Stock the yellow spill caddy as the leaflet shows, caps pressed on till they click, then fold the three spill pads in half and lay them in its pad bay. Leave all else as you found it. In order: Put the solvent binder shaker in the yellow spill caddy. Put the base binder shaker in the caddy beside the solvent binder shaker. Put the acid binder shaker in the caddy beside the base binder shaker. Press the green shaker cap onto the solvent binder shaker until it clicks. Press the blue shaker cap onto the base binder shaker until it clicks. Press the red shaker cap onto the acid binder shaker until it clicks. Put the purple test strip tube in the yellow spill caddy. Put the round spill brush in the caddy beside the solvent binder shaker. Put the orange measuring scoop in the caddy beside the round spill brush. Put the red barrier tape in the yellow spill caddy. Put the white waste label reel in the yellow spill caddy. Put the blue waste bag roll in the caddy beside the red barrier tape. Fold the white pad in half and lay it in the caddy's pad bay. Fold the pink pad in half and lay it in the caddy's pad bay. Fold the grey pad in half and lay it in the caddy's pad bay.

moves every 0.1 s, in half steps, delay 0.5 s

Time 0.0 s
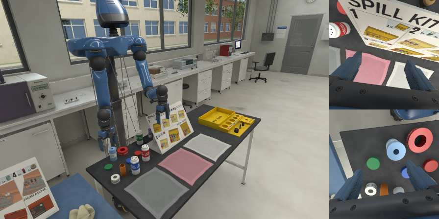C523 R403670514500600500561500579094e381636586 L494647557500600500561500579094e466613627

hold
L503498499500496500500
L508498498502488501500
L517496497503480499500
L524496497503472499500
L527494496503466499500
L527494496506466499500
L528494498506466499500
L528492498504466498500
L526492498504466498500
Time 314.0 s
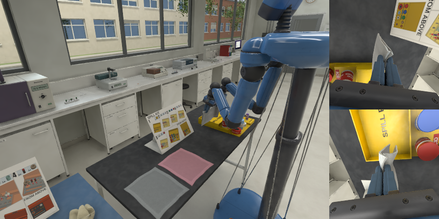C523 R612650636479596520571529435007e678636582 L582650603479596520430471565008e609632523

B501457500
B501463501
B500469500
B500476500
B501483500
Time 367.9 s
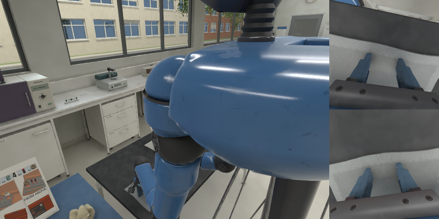C523 R498702469500600501573500432053e565635426 L467702437500600501426500568055e496633363

hold
R500504500500500500497 L500506500500500500497
hold
R499506502500500500497 L498506499500500500497
hold
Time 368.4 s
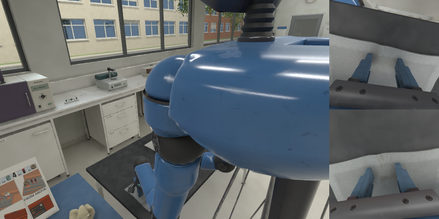C523 R498702469500600500573500432048e565635427 L467702437500600500426500568051e496633363

R499504502500500500497 L500506500498500499497
hold
R499504502500500500497 L498506499500500500497
hold
R500506500500500500497 L501506498500500500497
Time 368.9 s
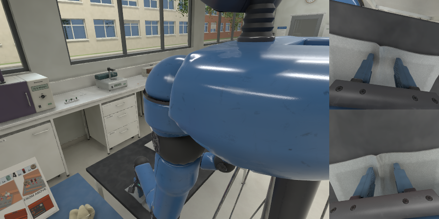C523 R498702469500600500573500432042e565635427 L467702437500600501426500568045e496633363

hold
R500504500500500500497 L498506499500500500497
hold
R500506500500500500497 L500508500498500499497
hold
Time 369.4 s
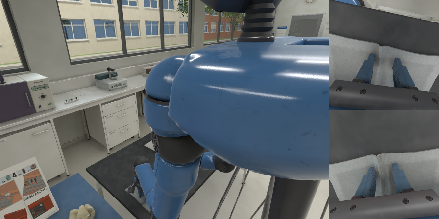C523 R498702469500600500573500432038e565635427 L467702437500600501426500568042e496633363

R500504500500500500497 L498506499500500500497
R499506502
R499506502500500500497 L501506498500500500497
hold
R500506500500500500497 L498508499500500500497
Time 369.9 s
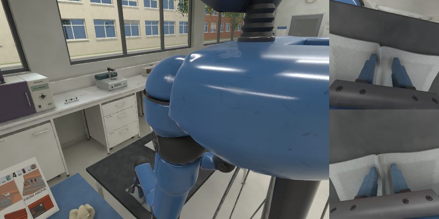C523 R498702469500600500574501432032e565635426 L467702437500600500426500568036e496633363

hold
R500504500500500500497 L500506500498500499497
hold
R499506502498500499497 L498506499500500500497
hold
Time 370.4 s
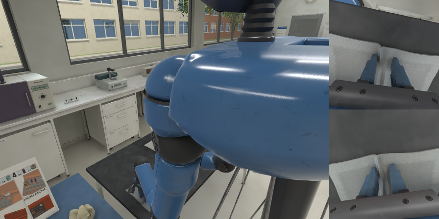C523 R498702469500600500574501432028e565635426 L467702437500600501426500568032e496633363

R499506502500500500497 L501508498500500500497
hold
R500506500501500498497 L499506497498500499497
hold
R500506500500500500497 L498508499500500500497
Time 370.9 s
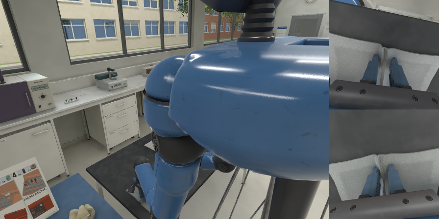C523 R498702469500600500574500432021e565635427 L467702437500600501426500568026e496633363

hold
R500506500500500500497 L500506500500500500497
hold
R500506500500500500497 L498506499498500499497
hold
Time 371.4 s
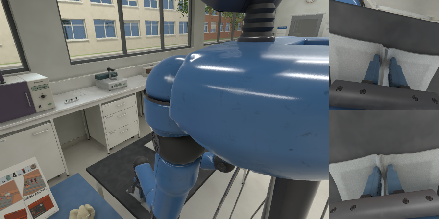C523 R498702469500600500574500432018e565635427 L467702437501600500426500568023e496633363

L500506500500500500497
hold
L501506498500500500497
hold
L499506497498500499497
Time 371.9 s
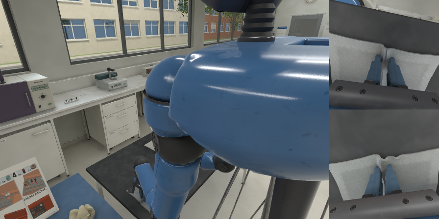C523 R498702469500600501574501432013e565635427 L467702437501600501426500568017e496633363

hold
L498506499500500500497
hold
hold
hold
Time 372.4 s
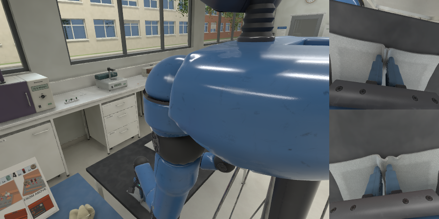C523 R498702469500600501574501432013e565635426 L467702437500600501426500567014e496633363

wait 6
R500506500498500499493 L500506500499500502495
R500506500498500499493 L500506500499500502495
R500506500500500500493 L498506499498500499495
hold
hold
hold
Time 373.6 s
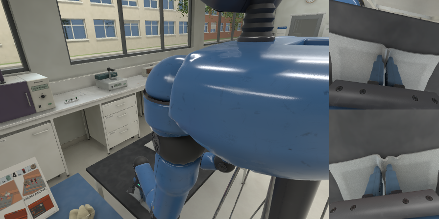C523 R498702469500600501574501432013e565635426 L467702437501600501426500567010e496633363

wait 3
R502494501 L501496498500500500500
R502482501 L501482498
R500466500 L500466500
R500452500 L500452500
R500448500 L501448498
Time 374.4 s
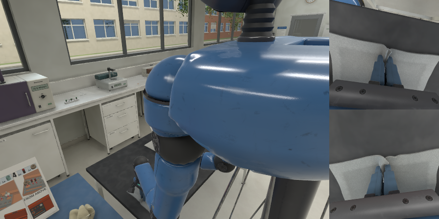C523 R498702469500600501574501432008e565635427 L467702437500600500426500568008e496633363

R500448500 L501448498501500503500
R499448502503500502500 L497448501503500504500
R497450501506502506500 L496450503506500506500
R497450501505502507500 L497450501507500508500
R499448502506500506500 L499448502505500507500
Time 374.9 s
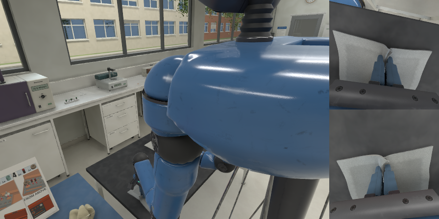C523 R498695469500600500574500432007e566635426 L467695437501600500426500568008e497633362

R501450503506500506500 L501450503505502507500
R502452505506500506500 L502450505507502508500
R504452509508500507500 L504452509507500508500
R507454513507500508500 L507454513507500508500
R511456518507500508500 L509456517507500508500
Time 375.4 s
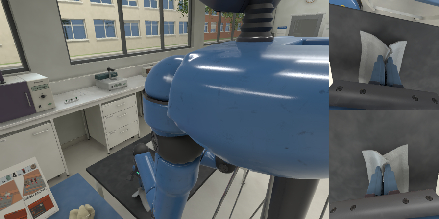C523 R497681469496600504573505432007e567635425 L467681437496600504427494568008e498634360

R512456523508500507500 L513456519507500508500
R516458525508500507500 L517458523508500507500
R518460526507500508500 L518460526508500507500
R517460528507500508500 L517460528507500508500
R517460528508500507500 L518460526507500508500
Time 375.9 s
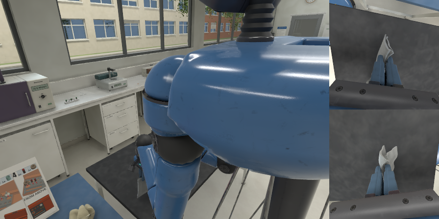C523 R498667471490599510572514432007e568636425 L468667439489599510428485568007e499634361

R513468521506500506500 L514468519505500507500
R510478515504500505500 L510476515504500505500
R505488507503500502500 L505488507
hold
hold
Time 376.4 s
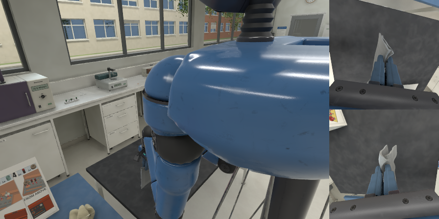C523 R502656478482597516571524434007e569636426 L472656445482597517429475566007e500633365

hold
hold
L500500500
R499500502
hold
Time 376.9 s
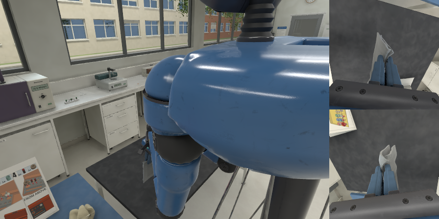C523 R505650482479596519570529435007e569636426 L474650449479596520430471566007e500632368

L498500499502500501500
hold
L500500500
hold
hold
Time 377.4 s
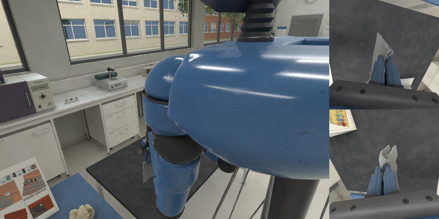C523 R504650482479596520570528435007e569636426 L474650449479596520430471566007e500632368

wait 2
B500497500
B500490500
B500481500
B500472501
B500464501
B500458500
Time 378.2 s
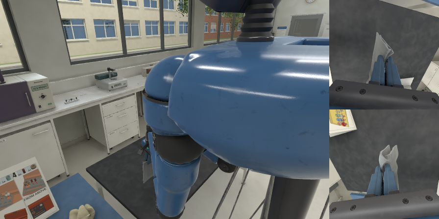C523 R504650482479596520570528435007e569636426 L474651449479596520430471565007e500632368

B500454500
B500450501
B499447501
B499447501
B500447501
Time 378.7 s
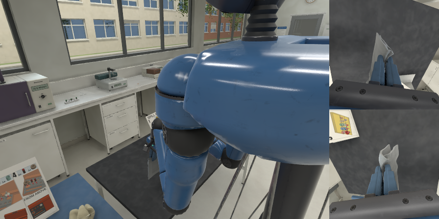C523 R512650490480596520570528435007e577636435 L482650457479596520430471565007e508632376

B500448501
R500500500 B500450500
B500455500
B500461501
B500467501
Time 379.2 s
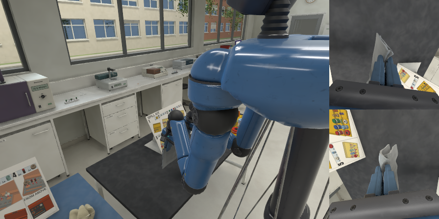C523 R531650511479596519570528435007e596636456 L501651477479596520430471565007e528632396

B500474500
B500483500
B500491500
B501495500
B503491500
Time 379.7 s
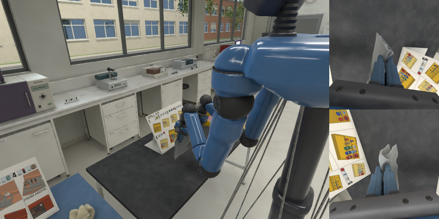C523 R549651531479596519570528435007e613636475 L519651497478596520430471565007e545632416

B507481500
B512469500
B516459500
B519451500
B520445500
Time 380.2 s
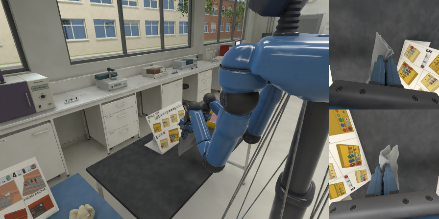C523 R555651537479596519571528435007e619636482 L525650504478596520430471565007e551632422

B522442500
B523440500
B523440500
B522442499
B521446499
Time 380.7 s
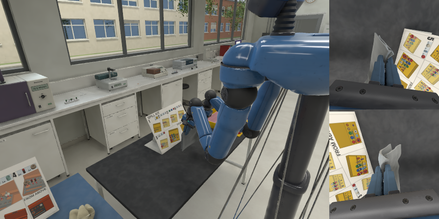C523 R561650554479596520571529435007e626636499 L531650521479596520430471565007e558632440

B519450500
B516456500
B513465500
B510475500
B506485500
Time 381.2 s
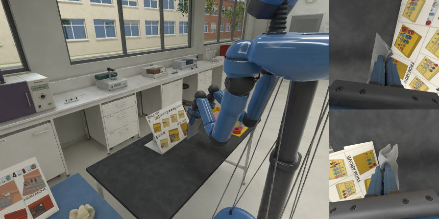C523 R574650587479596519571528435007e639636532 L545651554479596520430471565007e571632473

B502494500
B500496500
B500489500
B500480500
B500472500
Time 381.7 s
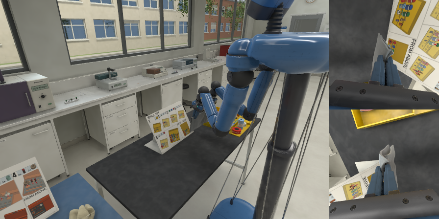C523 R584651610479596519570528435007e648636554 L554651577478596520430471565007e580632495

B500466499
B500460499
B500455500
B500452500
B500449500
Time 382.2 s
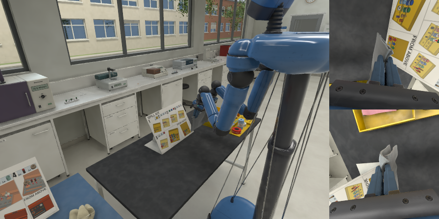C523 R586650613480596520571529435007e652636559 L556650579479596521430471565007e584632500

B500447500
B500445500
B500445500
B500446500
B500448499
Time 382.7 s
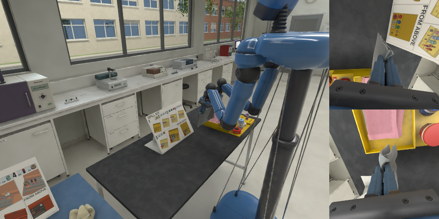C523 R603650631479596519570528435007e667636576 L573651598479596520430471565007e599632517

B500451499
B500455500
B500460500
B500465500
B500472500
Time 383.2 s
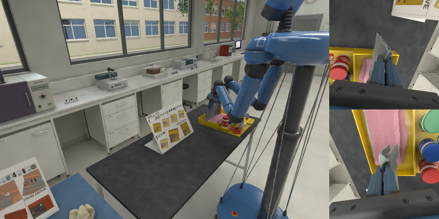C523 R623651654479596519570528435007e688636598 L593651620479596520430471565007e620632539

B500478500
B500486500
B500493500
hold
hold
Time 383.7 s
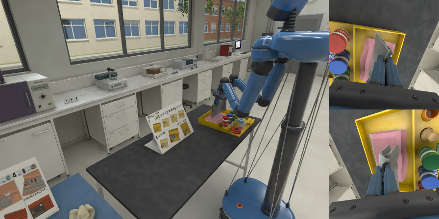C523 R640651671479596519570528435007e704636616 L610651638479596520430471565007e636632557

hold
hold
hold
hold
hold
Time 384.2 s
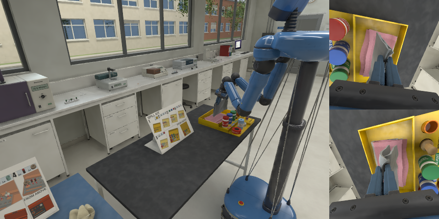C523 R645651676479596519570528435007e709636621 L614651643479596520430471565007e641632562

hold
hold
hold
hold
R506506497498500499500 L506504497498500499500
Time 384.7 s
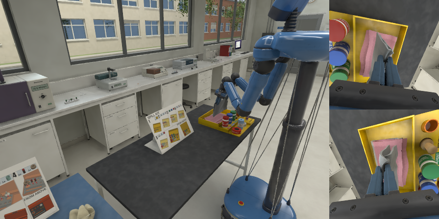C523 R644651676479596519570528435007e709636621 L614651643479596520430471565007e640632562

R513512493497500496500 L513512493497500498500
R519518490496500495500 L518520489496500495500
R521522487494500494500 L521524487495500493500
R525526484494500494500 L525526484492498493500
R525526484494500494500 L525526484492498493500
